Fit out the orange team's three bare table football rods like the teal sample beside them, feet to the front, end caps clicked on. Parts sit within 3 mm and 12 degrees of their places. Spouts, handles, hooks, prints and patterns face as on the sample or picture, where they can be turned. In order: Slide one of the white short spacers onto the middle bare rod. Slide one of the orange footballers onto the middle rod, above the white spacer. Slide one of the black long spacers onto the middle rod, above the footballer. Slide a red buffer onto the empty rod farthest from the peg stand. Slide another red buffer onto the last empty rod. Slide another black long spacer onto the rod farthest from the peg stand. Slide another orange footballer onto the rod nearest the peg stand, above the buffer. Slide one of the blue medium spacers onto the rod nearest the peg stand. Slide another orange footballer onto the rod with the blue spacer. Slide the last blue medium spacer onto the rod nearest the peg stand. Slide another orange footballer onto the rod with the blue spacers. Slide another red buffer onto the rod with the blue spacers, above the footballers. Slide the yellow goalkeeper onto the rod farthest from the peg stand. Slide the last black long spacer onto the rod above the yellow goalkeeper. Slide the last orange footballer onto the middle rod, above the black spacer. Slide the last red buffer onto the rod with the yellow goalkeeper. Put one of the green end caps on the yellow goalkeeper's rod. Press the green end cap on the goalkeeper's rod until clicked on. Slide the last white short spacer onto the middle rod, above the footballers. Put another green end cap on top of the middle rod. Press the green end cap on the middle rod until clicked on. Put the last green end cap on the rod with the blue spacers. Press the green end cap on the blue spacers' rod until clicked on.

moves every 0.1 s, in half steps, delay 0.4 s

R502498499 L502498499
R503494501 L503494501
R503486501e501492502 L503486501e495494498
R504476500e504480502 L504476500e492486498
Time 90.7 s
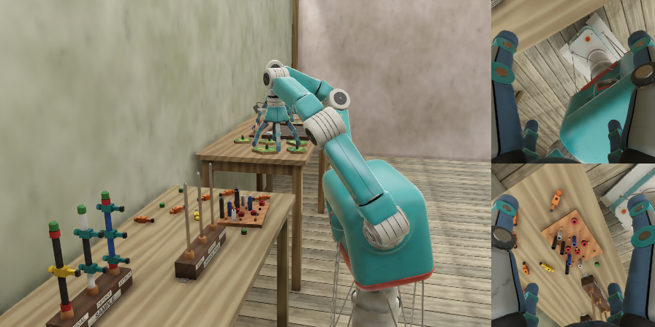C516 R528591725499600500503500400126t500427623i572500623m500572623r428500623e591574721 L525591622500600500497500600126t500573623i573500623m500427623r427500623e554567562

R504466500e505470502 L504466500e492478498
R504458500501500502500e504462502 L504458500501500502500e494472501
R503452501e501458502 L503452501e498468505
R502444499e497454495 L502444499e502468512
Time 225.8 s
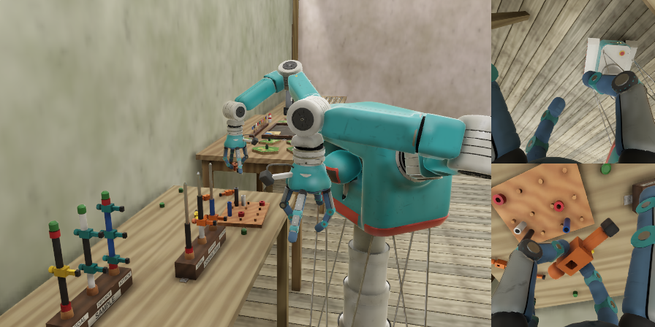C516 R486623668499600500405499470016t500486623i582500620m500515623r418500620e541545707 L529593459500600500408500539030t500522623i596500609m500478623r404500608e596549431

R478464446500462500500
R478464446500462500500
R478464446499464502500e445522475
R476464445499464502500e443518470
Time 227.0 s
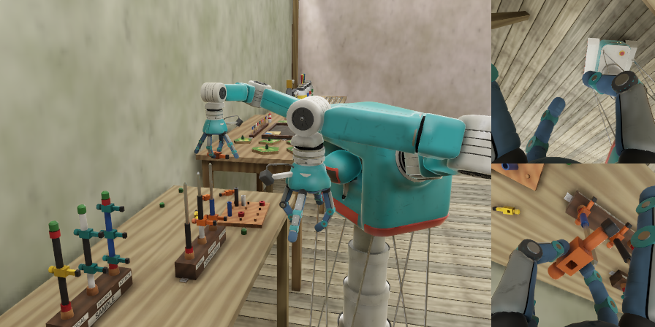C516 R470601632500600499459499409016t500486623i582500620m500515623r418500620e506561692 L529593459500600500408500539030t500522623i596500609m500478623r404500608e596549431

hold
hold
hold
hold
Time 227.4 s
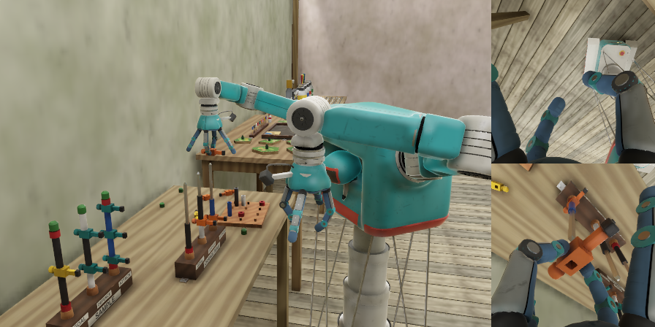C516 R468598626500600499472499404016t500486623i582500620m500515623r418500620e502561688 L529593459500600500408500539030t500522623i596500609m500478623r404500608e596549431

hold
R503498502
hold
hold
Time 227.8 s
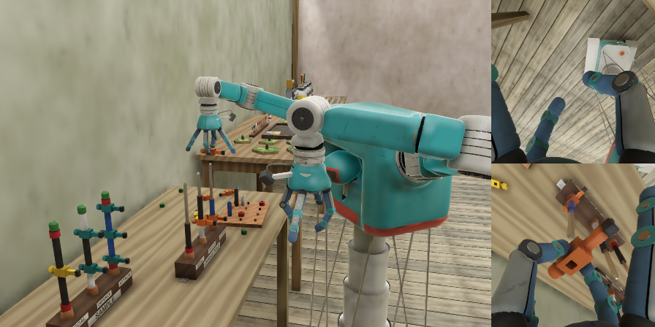C516 R468598626500600499473499404016t500486623i582500620m500515623r418500620e502561688 L529593459500600500408500539030t500522623i596500609m500478623r404500608e596549431

hold
R499520502500500496500t500507496i501500499m500489495r499500499
R499540502499500490500t500506497m500491496
R499544502m500492496
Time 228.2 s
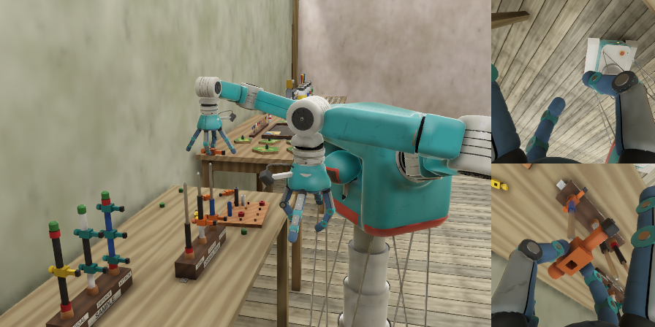C516 R468598626500600499472499404016t500486623i582500620m500515623r418500620e502561688 L529593459500600500408500539030t500522623i596500609m500478623r404500608e596549431

R500538500t500505497i499500500r501500501
R503536499t500505498m500493497r502500501
R502536501501498503500i498500501r500500499
R502526501509498512500t500505498r497500498
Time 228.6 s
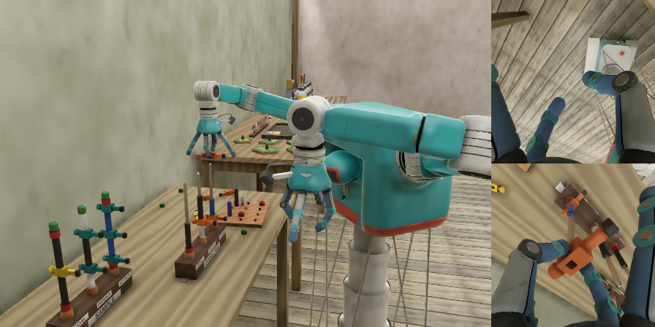C516 R468603626504600498472500404016t500486623i582500619m500515623r418500619e502564688 L529593459500600500408500539030t500522623i596500609m500478623r404500608e596549431

R505518499517500523500r499500499
R505512499518500529500i501500499m500493497r501500500
R505514499518498529500t500504498r501500500
R505514499520498530500
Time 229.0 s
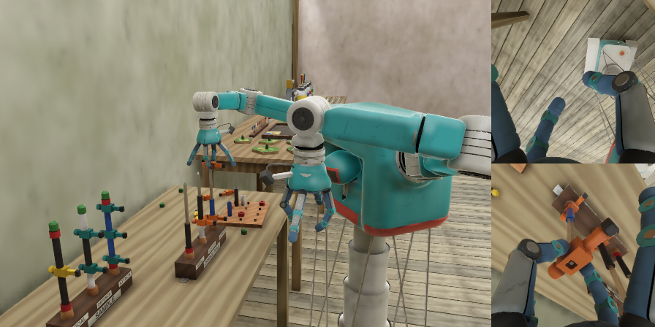C516 R467612626502600499473500404016t500486623i580500620m500516623r419500619e502567689 L529593459500600500408500539030t500522623i596500609m500478623r404500608e596549431

R505514499520498530500i501500499
R505516499521496528500
R504516500519496527500
R504516500518494529500
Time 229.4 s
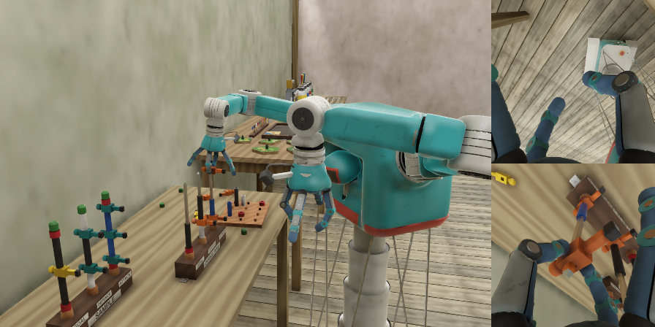C516 R468615626482597513473508404016t500486623i581500619m500516623r419500619e500567687 L529593459500600500408500539030t500522623i596500609m500478623r404500608e596549431

R504516500518494529500
R504516500521494528500e480508470
R504520500517494526500e482498471
R504532500512496516500e486500480
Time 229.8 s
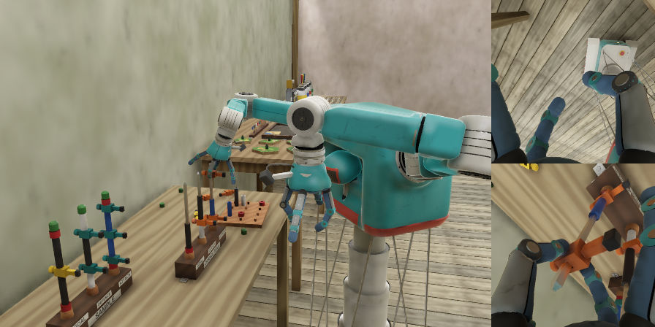C516 R468619626461588526473516405017t500485623i581500618m500515623r418500618e497570683 L529593459500600501408500539030t500522623i596500609m500478623r404500608e596549431

R502548501504498505500i501500500m500495498e491512483
R502556501e494522487
R502556501e495526493
R502548501
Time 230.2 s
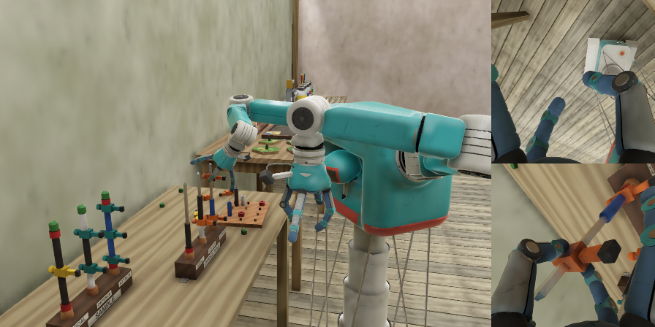C516 R468623626444575535473524407017t500485623i581500618m500515623r418500618e493571678 L529593459500600501408500539030t500522623i596500609m500478623r404500608e596549431

R502534501
R502518501
hold
R502498501
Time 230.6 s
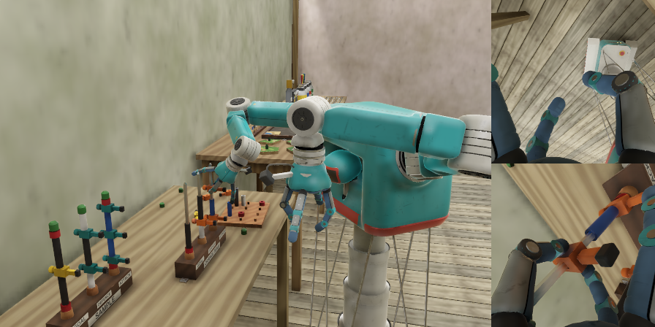C516 R468635626443574536474524407017t500485623i583500618m500516623r418500618e492576676 L529593459500600500408500539030t500522623i596500609m500478623r404500608e596549431

hold
Rt500504498m500496499
Rt500501500m500499500
R502500501t500499500m500501500
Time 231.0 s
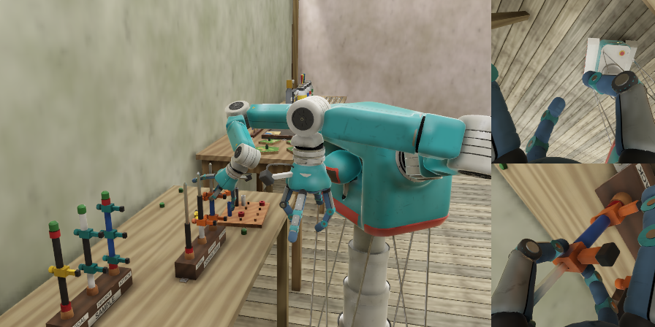C516 R468638626443574535474524407017t500485623i583500618m500516623r418500618e492578676 L529593459500600500408500539030t500522623i596500609m500478623r404500608e596549431

R502498501t500498500m500502500
R500490500t500497500m500503500
R500466500t500495500m500504500
R500440500498500499500t500494500i507500496m500505500r493500496
R499414502495502493500i510500494r491500494
R499398502490504485500i510500493r491500494
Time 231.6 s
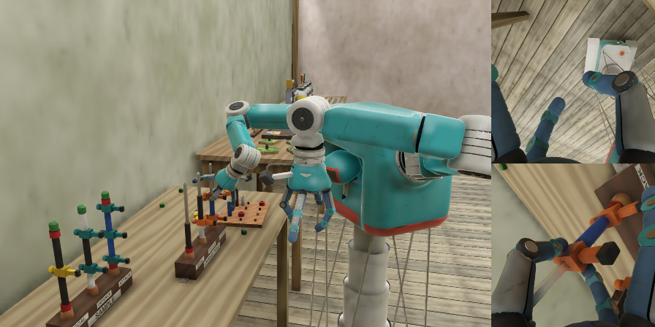C516 R468638626443574536474524407022t500483623i583500618m500518623r418500618e492577676 L529593459500600500408500539030t500522623i596500609m500478623r404500608e596549431

R499406502485506478500r492500494
R498422503481508473500i503500497r494500495
R498430508478506469500i503500497
R501432514477506468500i503500497r498500498
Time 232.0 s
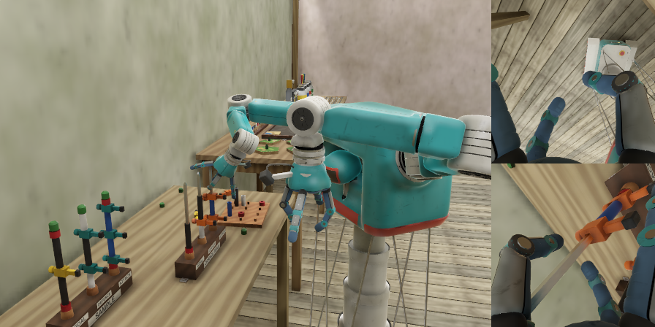C516 R468622626448579533474522406032t500477623i591500613m500523623r410500614e495567679 L529593459500600500408500539030t500522623i596500609m500478623r404500608e596549431

R506428533480504470500i502500498
R510426554484502475500
R517458574488500481500
R519500587491500488500i502500498
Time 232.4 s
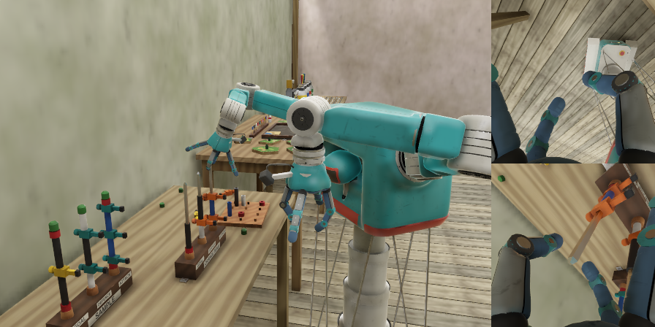C516 R468607627468592522473513405033t500477623i593500612m500523623r405500609e501558686 L529593459500600500408500539030t500522623i596500609m500478623r404500608e596549431

R519546584494500490500i502500498
R517574572494500490500i502500498
R514588564494500490500
R511590562495500493500i504500497 L500498500
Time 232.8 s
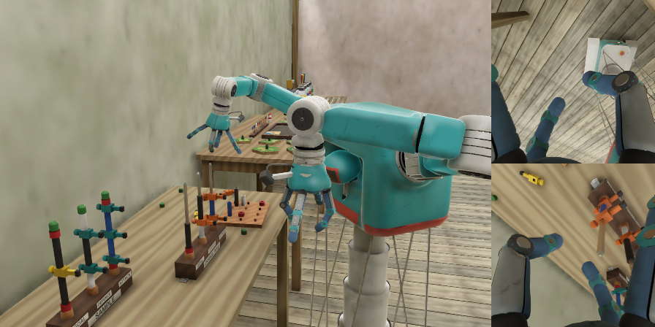C516 R471598642482598512474507404033t500477623i591500613m500523623r404500609e516553698 L529593459500600501408500539030t500522623i596500609m500478623r404500608e596549431

R512590560495498493500
R514590561495500493500
R514590561495500493500i503500497
R514590561495500493500i503500497
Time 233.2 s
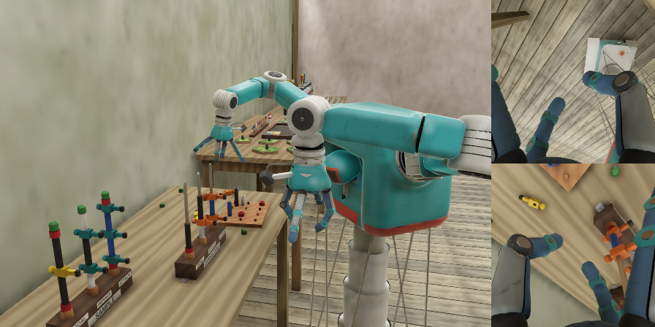C516 R474616656488599508474505403033t500477623i590500614m500523623r404500609e528552705 L529593459500600501408500539030t500522623i596500609m500478623r404500608e596549431

R512590560495498493500i503500497
R513590558495498493500
R512576548495500493500
R509556537497500494500
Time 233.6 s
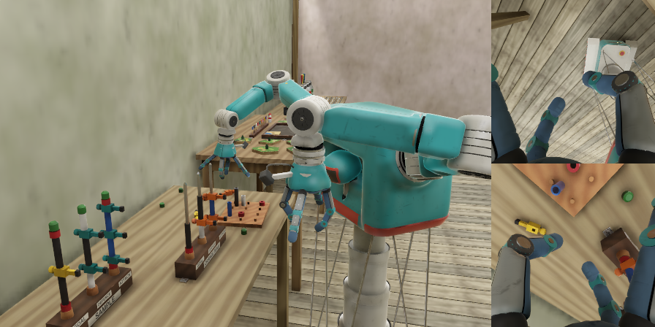C516 R477636669494600504475502403033t500477623i593500611m500523623r404500609e532553707 L529593459500600501408500539030t500522623i596500609m500478623r404500608e596549431

R506530522
hold
hold
hold
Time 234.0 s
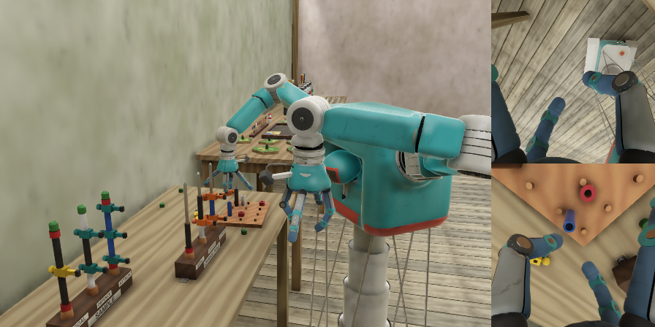C516 R479653679499600501476501403033t500477623i593500611m500523623r404500609e531557707 L529593459500600500408500539030t500522623i596500609m500478623r404500608e596549431

R500498500
hold
R500498500
R499498497
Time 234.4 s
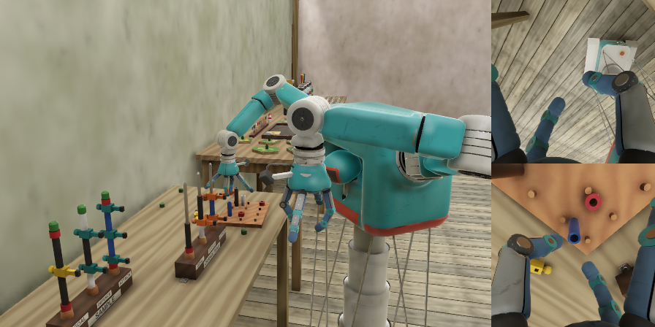C516 R479654680500600501476501403033t500477623i593500611m500523623r404500609e530557707 L529593459500600500408500539030t500522623i596500609m500478623r404500608e596549431

hold
hold
hold
R502510501
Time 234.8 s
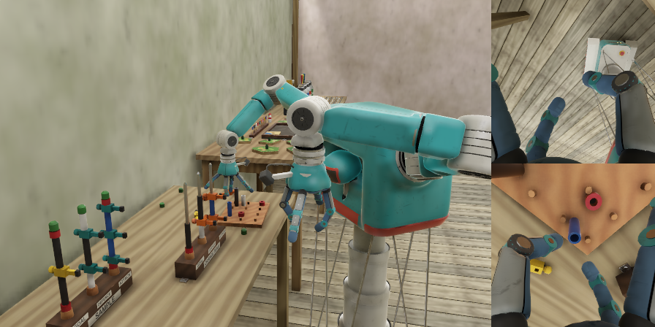C516 R479654680500600501476501403033t500477623i593500611m500523623r404500609e530558707 L529593459500600500408500539030t500522623i596500609m500478623r404500608e596549431

R502524501
R502542501
R502552501e474522492
R501546498e478522494
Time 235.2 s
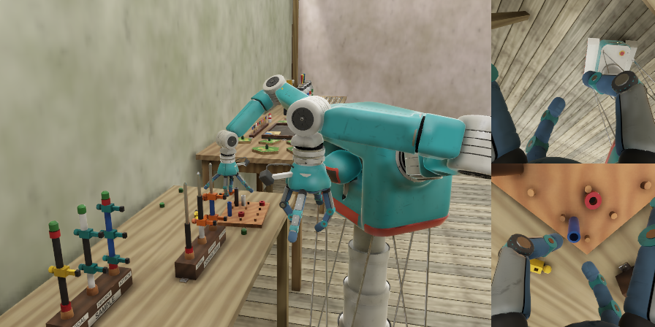C516 R479655680500600501476501403033t500477623i593500611m500523623r404500609e530558707 L529593459500600500408500539030t500522623i596500609m500478623r404500608e596549431

R498528499
R503514502
hold
hold
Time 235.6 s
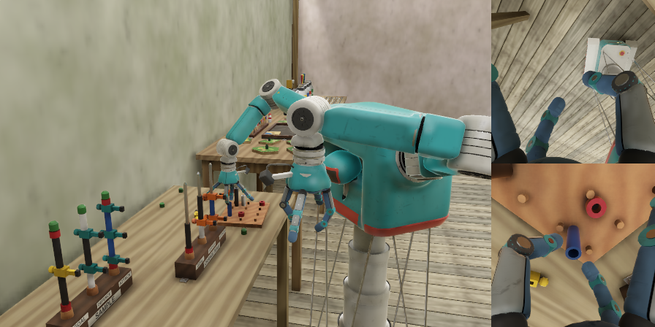C516 R479665680500600501476501403033t500477623i593500611m500523623r404500609e525563706 L529593459500600500408500539030t500522623i596500609m500478623r404500608e596549431

hold
hold
hold
R502496501
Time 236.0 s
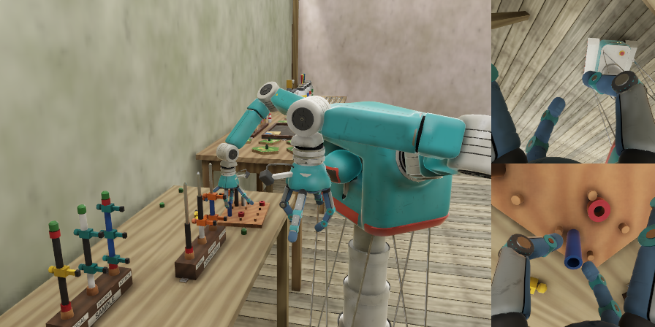C516 R479667680500600501476501403033t500477623i593500611m500523623r404500609e525564706 L529593459500600500408500539030t500522623i596500609m500478623r404500608e596548431

hold
R500496500
hold
hold
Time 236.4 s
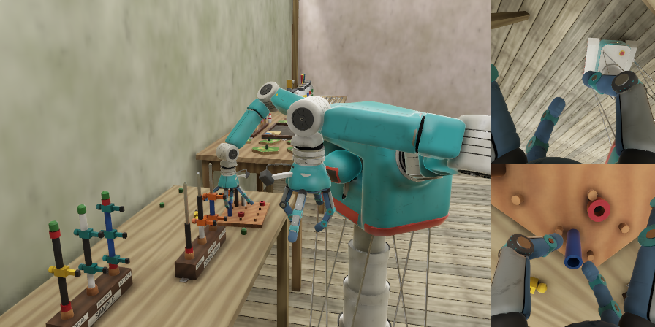C516 R479667680500600501476501403033t500477623i593500611m500523623r404500609e525564706 L529593459500600500408500539030t500522623i596500609m500478623r404500608e596548431

Rt500505500m500496500
Rt500506500m500495500
R502498501t500506500m500495500
Rt500506500m500495500
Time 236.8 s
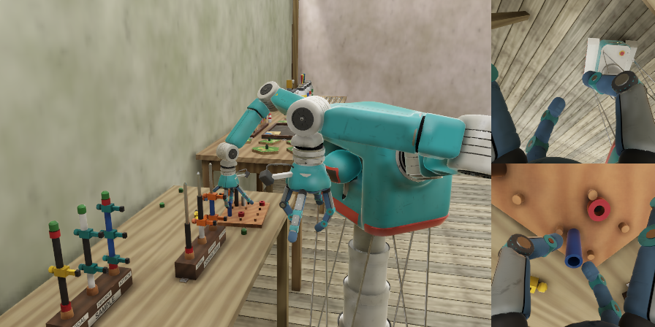C516 R479667680500600501476501403033t500477623i593500611m500523623r404500609e525564706 L529593459500600500408500539030t500522623i596500609m500478623r404500608e596548431

Rt500506500m500495500
Rt500506500m500495500
Rt500506500m500495500
Rt500502498m500497498
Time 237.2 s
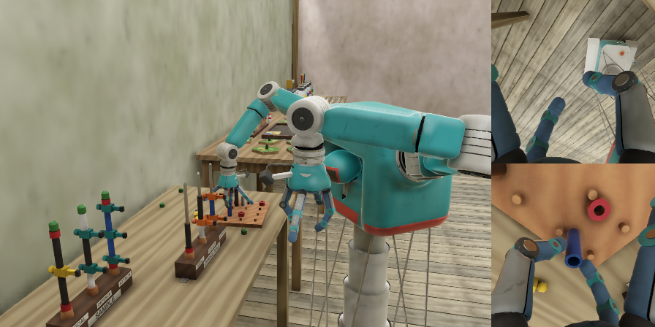C516 R479667680500600501476501403020t500484624i593500611m500518623r404500609e525564706 L529593459500600500408500539030t500522623i596500609m500478623r404500608e596548431

Rt500505496i502500499m500491495r501500502
Rt500508494i499500501m500486492r504500503
R500494500t500509495i495500504r505500504
R500472500r505500504
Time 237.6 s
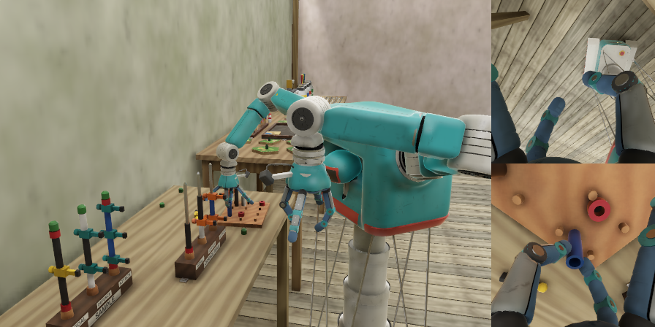C516 R479667680500600501476501403014t500488624i593500611m500516624r404500609e525564706 L529593459500600500408500539030t500522623i596500609m500478623r404500608e596548431

R499444497i494500504r505500504
R499420486i495500504r505500504
R494406474i494500504r506500504
R491404463500502500500i494500504r506500504
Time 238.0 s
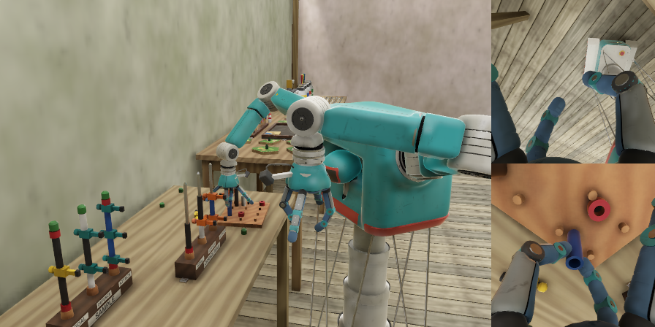C516 R479665680500600501476501403012t500488623i591500613m500514623r409500612e526563706 L529593459500600500408500539030t500522623i596500609m500478623r404500608e596548431

R491408456i497500502r506500503
R489408450i498500501r506500503
R489408447r506500503
R489410447500502500500
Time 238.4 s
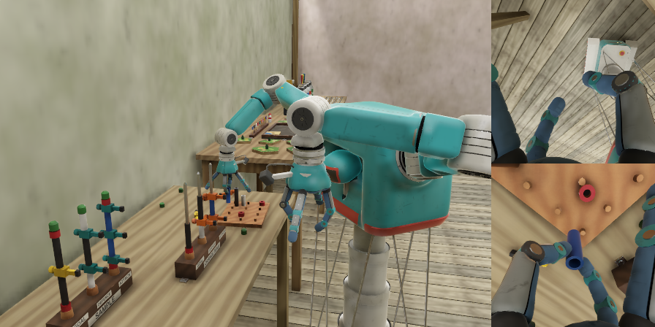C516 R478647675499600501475501403012t500488623i584500618m500514623r415500617e531555707 L529593459500600500408500539030t500522623i596500609m500478623r404500608e596548431

R489412447i498500501r504500502
R489412447
R489412447498502499500
R489412447i498500501
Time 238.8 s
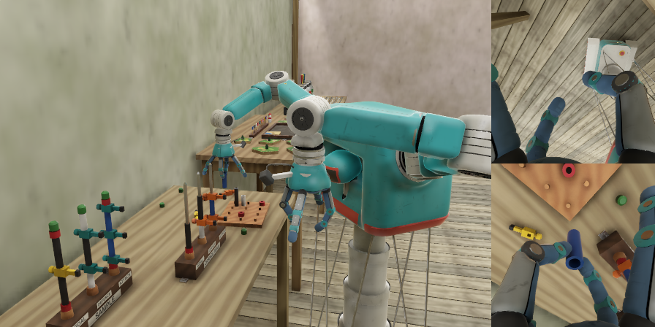C516 R475627664499600501474501403012t500488623i582500619m500514623r422500620e530553706 L529593459500600500408500539030t500522623i596500609m500478623r404500608e596548431

R489410447500502500500
R486412444e452492468
R486418439e447494463
R485428429500502500500e437498453
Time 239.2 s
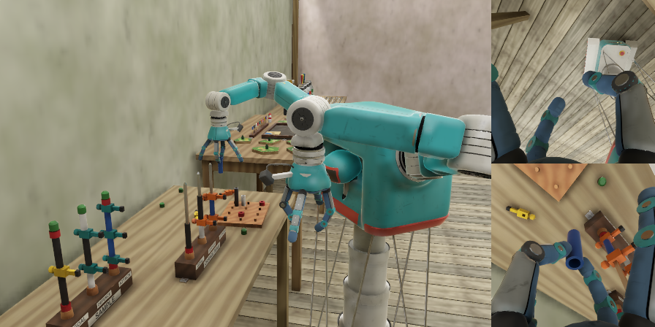C516 R473609652500600500473500404012t500488623i580500620m500514623r424500621e524553703 L529593459500600500408500539030t500522623i596500609m500478623r404500608e596548431

R482444423e434500446
R483466428e445498450
R489486443
R494496467
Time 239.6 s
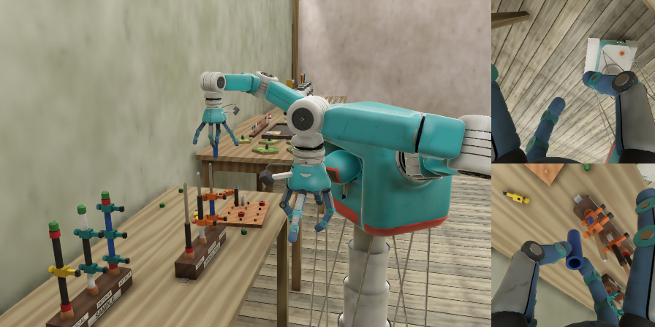C516 R470592639500600500472500404012t500488623i579500621m500514623r424500621e513552695 L529593459500600500408500539030t500522623i596500609m500478623r404500608e596549431

R496498486
R499498497
hold
hold
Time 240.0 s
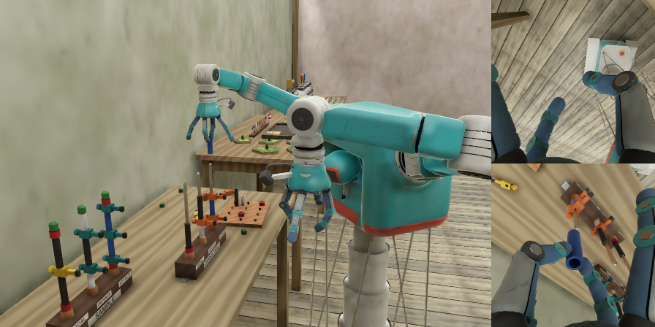C516 R467587627500600500472500404012t500488623i579500621m500514623r424500621e503552686 L529593459500600500408500539030t500522623i596500609m500478623r404500608e596549431

hold
R502522501498500499500t500507497i498500501m500488494
R501544503t500506497m500489495
R502548504m500491495
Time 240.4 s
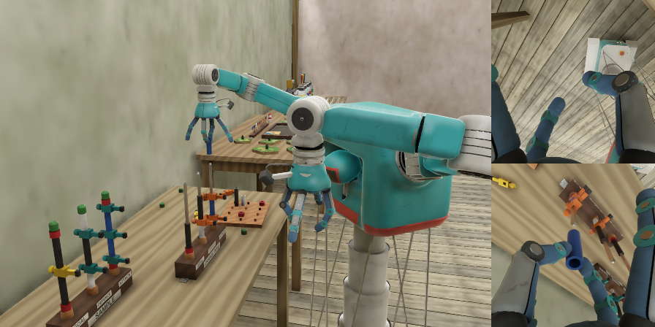C516 R467588626500600500472500404012t500488623i579500621m500514623r424500621e503552686 L529593459500600500408500539030t500522623i596500609m500478623r404500608e596549431

R503542502t500505497m500492496
R502544501t500505498i500500499r499500500
R502550501i501500499m500493497r498500499
R500554500t500505498i502500499r497500499
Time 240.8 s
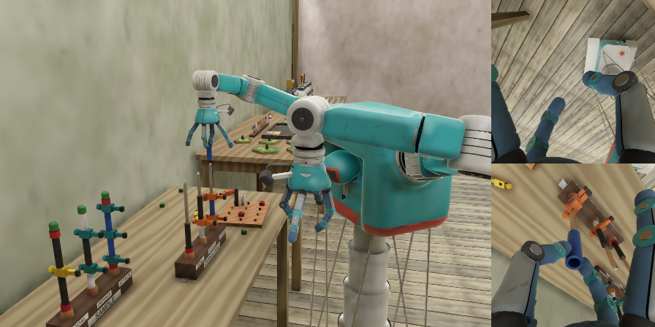C516 R466595626501600499472500404012t500488623i578500621m500514623r424500621e503555687 L529593459500600500408500539030t500522623i596500609m500478623r404500608e596549431

R500556500i503500499r497500498
R502556501i503500499r497500499
R502556501i502500499r498500499
R502556501r498500499
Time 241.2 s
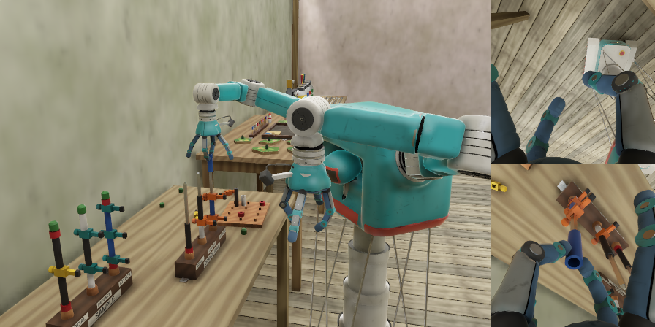C516 R466606626501600500472500404013t500488623i578500621m500514623r422500621e503558688 L529593459500600500408500539030t500522623i596500609m500478623r404500608e596549431

R502550501i501500499m500494497e499512502
R502532501
hold
hold
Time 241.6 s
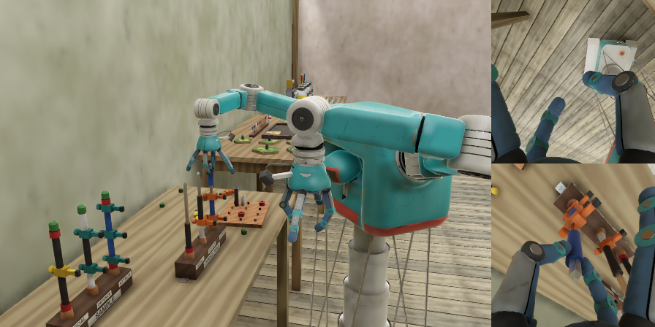C516 R466619627501600500472500404013t500488623i581500620m500514623r419500619e503563689 L529593459500600500408500539030t500522623i596500609m500478623r404500608e596549431

hold
R500498500t500502499m500496499
R500500500t500500499m500499500
R502498501t500498500m500501500
